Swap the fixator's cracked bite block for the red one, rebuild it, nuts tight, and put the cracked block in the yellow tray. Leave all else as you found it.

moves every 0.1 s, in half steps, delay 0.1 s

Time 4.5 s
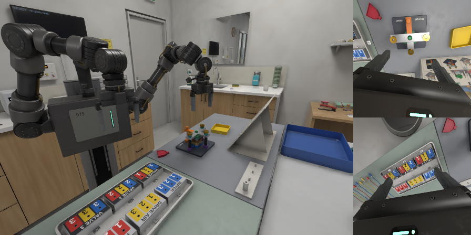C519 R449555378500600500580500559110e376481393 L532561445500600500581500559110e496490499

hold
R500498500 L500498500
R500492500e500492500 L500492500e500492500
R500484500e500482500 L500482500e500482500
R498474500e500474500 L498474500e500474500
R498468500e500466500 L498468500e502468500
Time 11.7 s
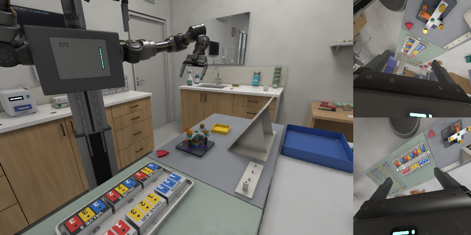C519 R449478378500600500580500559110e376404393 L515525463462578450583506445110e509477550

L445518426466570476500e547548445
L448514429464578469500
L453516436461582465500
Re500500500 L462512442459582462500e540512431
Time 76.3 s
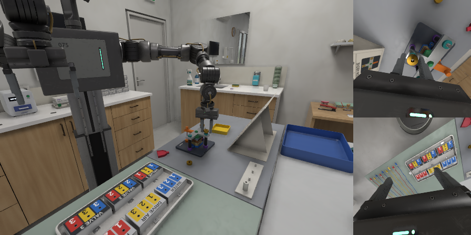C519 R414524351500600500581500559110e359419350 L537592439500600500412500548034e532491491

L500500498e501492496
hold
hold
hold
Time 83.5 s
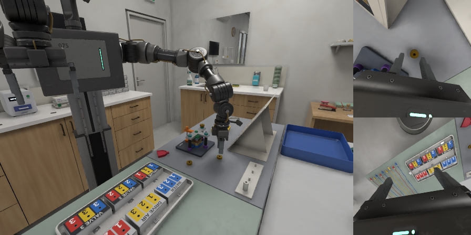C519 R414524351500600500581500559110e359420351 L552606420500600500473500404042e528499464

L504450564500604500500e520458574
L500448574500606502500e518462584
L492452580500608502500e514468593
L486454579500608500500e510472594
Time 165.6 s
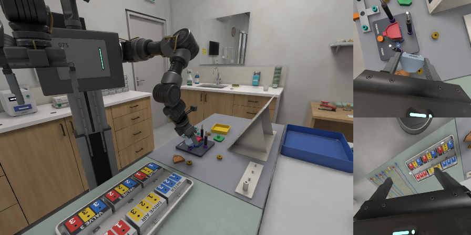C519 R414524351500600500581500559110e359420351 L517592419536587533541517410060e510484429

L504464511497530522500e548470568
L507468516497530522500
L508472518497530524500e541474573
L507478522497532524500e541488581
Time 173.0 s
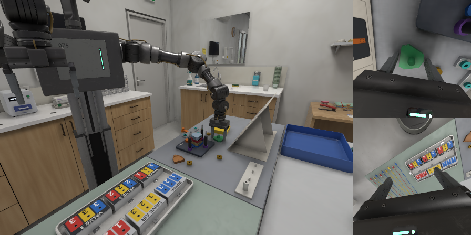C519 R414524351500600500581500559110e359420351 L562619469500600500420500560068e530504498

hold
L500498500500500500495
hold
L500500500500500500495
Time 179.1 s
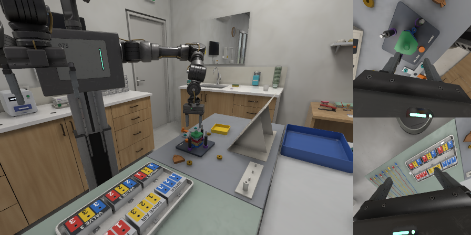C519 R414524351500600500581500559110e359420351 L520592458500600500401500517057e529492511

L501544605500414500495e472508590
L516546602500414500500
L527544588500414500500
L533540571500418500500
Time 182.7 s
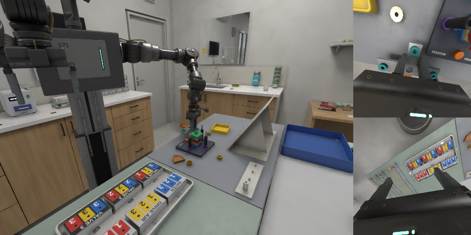C519 R414524351500600500581500559110e359420351 L524607486500600500440500420029e522495530

L461458452
L463458447
L468460442
L477462439
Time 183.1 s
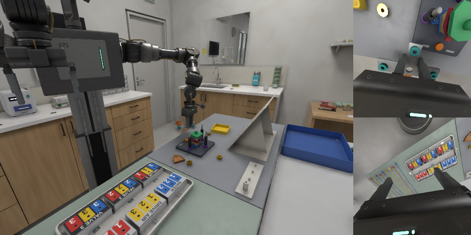C519 R414524351500600500581500559110e359420351 L516598475500600500440500420029e525494524

L488464436
L496468434
L508474436e518488436
L522478439
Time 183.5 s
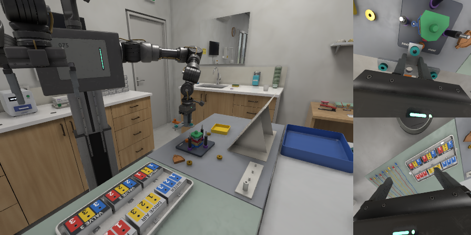C519 R414524351500600500581500559110e359420351 L514592462500600500440500420029e529493512

L533482444
L538488449
L543490454
L544492461
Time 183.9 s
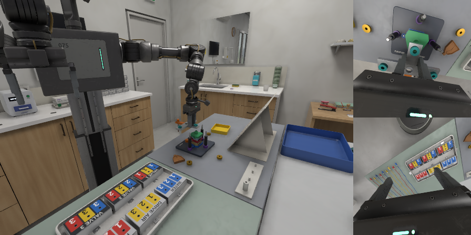C519 R414524351500600500580500559110e359420351 L521589451500600500440500420029e531492503

L540494468
L534496475
L527498481
L519498488
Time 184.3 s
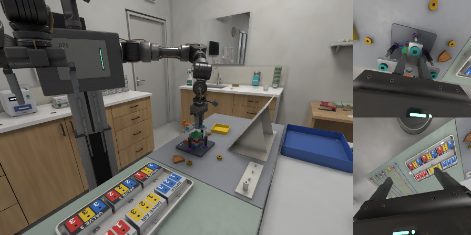C519 R414524351500600500580500559110e359420351 L530588444500600500440500420029e532491498

L510498492
L505498495
hold
hold
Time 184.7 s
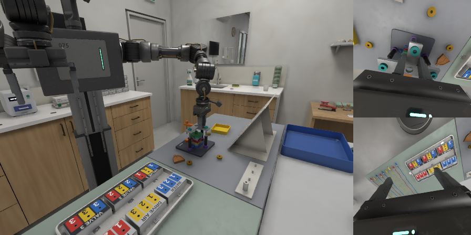C519 R414524351500600500581500559110e359420351 L532588443500600500440500420029e532491497

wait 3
L500502500
L500508500
L498512502
L498512502
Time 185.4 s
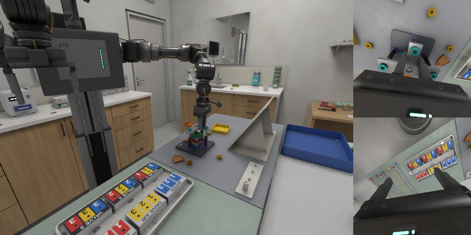C519 R414524351500600500581500559110e359420351 L532589443500600500440500420029e532492496

L500510502
L500506500
hold
hold
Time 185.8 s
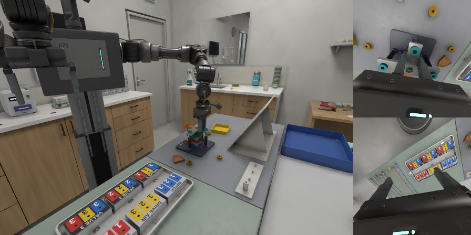C519 R414524351500600500581500559110e359420351 L532592443500600500440500420029e532493496

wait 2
L498502500
L498508500
L500510502
L500508502
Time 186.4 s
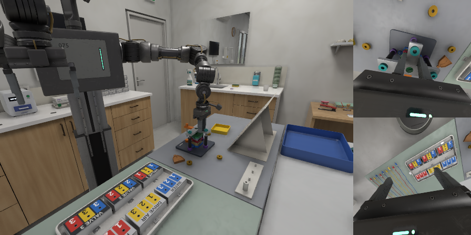C519 R414524351500600500581500559110e359420351 L532593443500600500440500420029e532494496

L500504500
hold
hold
L500500502
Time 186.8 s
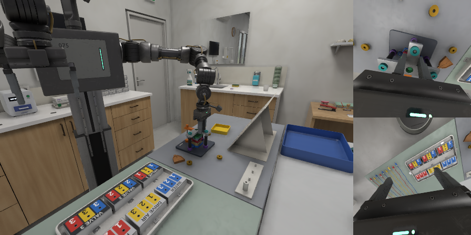C519 R414524351500600500580500559110e359420351 L532594443500600500440500420029e532494495

L498500502
hold
L496498499
hold
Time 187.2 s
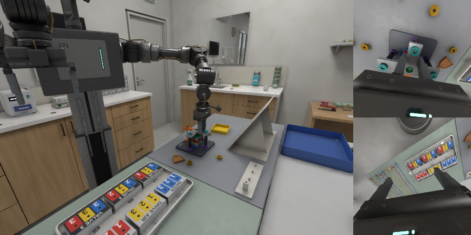C519 R414524351500600500581500559110e359420351 L532594443500600500440500420029e532495495

hold
L500500500
L500504500
L500506500e500496498
L500510500e501496496
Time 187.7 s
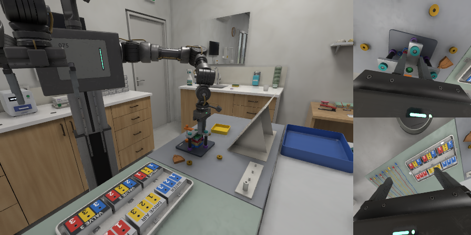C519 R414524351500600500581500559110e359420351 L532595443500600500440500420029e532495495

L500512500
L498510500
L500504500
hold
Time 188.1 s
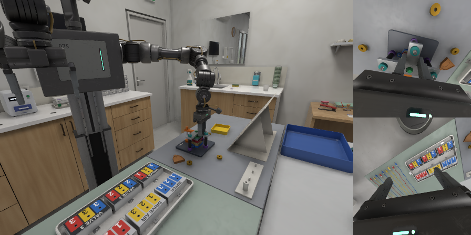C519 R414524351500600500581500559110e359420351 L532598443500600500440500420029e532495494

hold
hold
hold
L498502500500500500517
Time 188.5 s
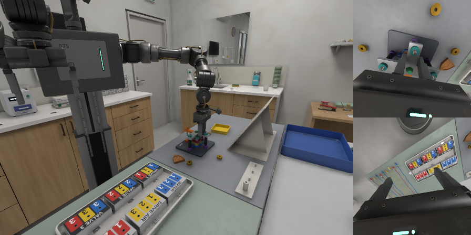C519 R414524351500600500581500559110e359420351 L532598443500600500440500420029e532495494

hold
hold
hold
L500498500
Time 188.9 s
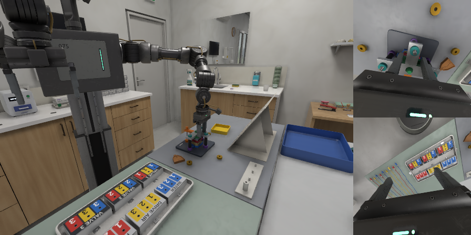C519 R414524351500600500581500559110e359420351 L532598443500600500440500420046e532496494

L500492500
L500484500
L500476500
L500470500
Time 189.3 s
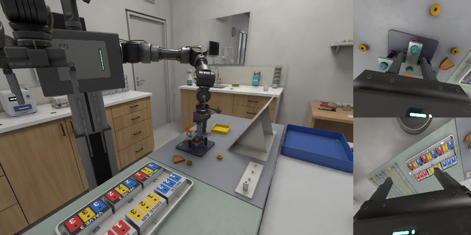C519 R414524351500600500580500559110e359420351 L532596443500600500440500420046e532494495

L505468505500490500500
L514470511500476500500
L528478521500458500500
L540492532500440500500
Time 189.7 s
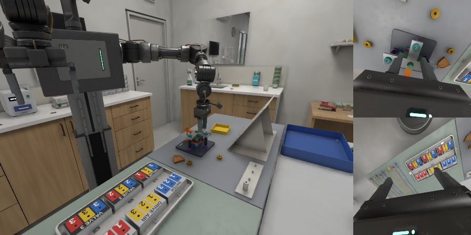C519 R414524351500600500581500559110e359420351 L533590444500600500446500416046e532492497

L551508548500432500500
L555520564500430500500
L553530575500430500500
L545538582500430500500e490506547
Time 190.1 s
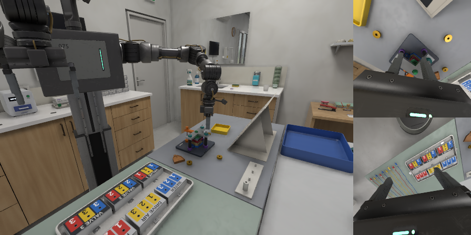C519 R414524351500600500581500559110e359420351 L544592455500600500496500400046e530494508

L534542586500430500500e487508548
L523546589500430498500
L509546586500430498500
L502542574500432500500
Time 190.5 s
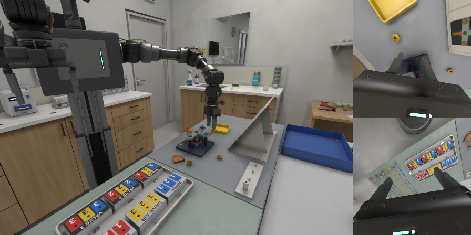C519 R414524351500600500581500559110e359420351 L551601473500600500545500411046e527496518

L498534555500442500500
L498528538500456500500
L497518524500472498500
L497510512500486500500
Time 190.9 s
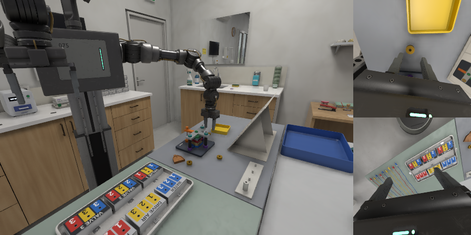C519 R414524351500600500581500559110e359420351 L551608484500600500575500434046e525498523

L497504503500496500500
hold
hold
L500514502
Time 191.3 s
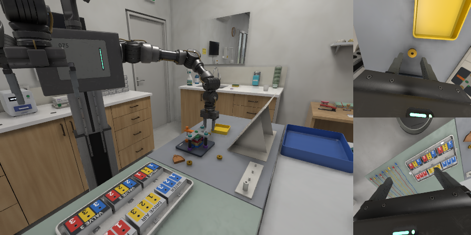C519 R414524351500600500581500559110e359420351 L550609485500600500578500437046e525498523

L500528502
L500538502
L500538498
L500530500
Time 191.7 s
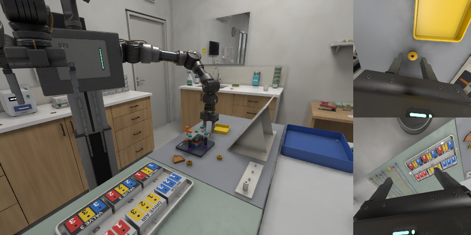C519 R414524351500600500580500559110e359420351 L550615485500600500578500437046e526502520

L500518500500500500460
L500510502500500500460
L500504500500500500460
L500500500500500500461
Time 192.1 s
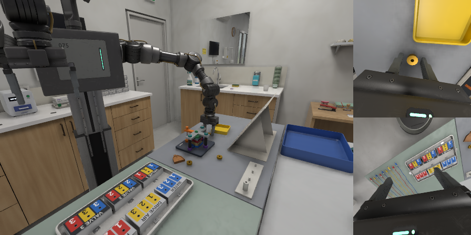C519 R414524351500600500581500559110e359420351 L550619485500600500578500437032e526503519

hold
hold
hold
hold
L498490500
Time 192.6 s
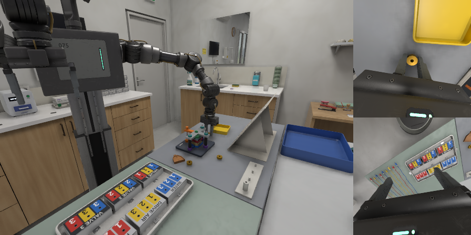C519 R414524351500600500581500559110e359420351 L550619485500600500578500437027e526503519

L498480498500496500500
L495464493500478500500
L490448488500454500500
L483428476500426500500
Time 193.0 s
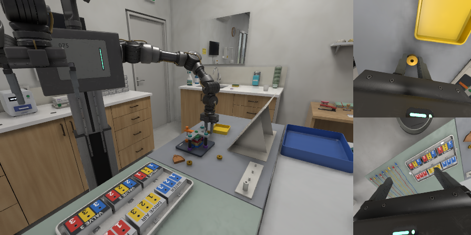C519 R414524351500600500581500559110e359420351 L549612484500600500587500450027e525500522

L477416466500404500500
L469412454500394500500e500472508
L467416447502392500500e506474493
L464426443502392502500
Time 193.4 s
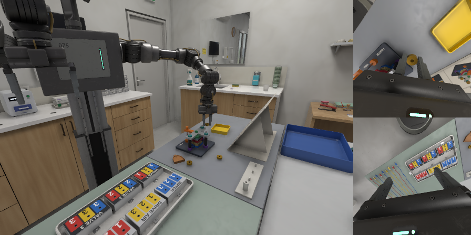C519 R414524351500600500581500559110e359420351 L544594475501600500598499521027e525494524

L463442445500392502500
L466456449500390502500
L472466459500394500500
L480476469500414500500
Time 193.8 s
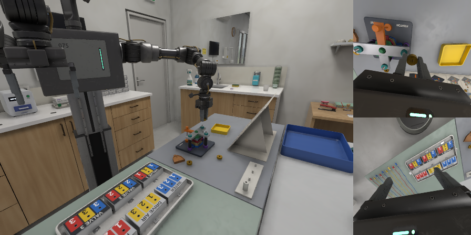C519 R414524351500600500581500559110e359420351 L537584465500600500556500583027e527493520

L484482478500438500500
L491488486500464502500
L495494493500484502500
L498498498500494500500
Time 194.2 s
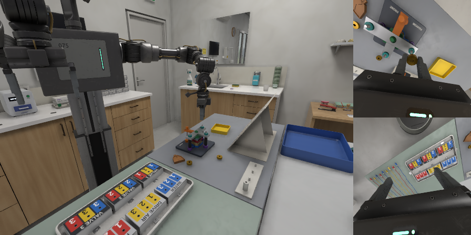C519 R414524351500600500580500559110e359420351 L535581462500600500529500596027e527493518

hold
hold
L500498500
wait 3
L500508500
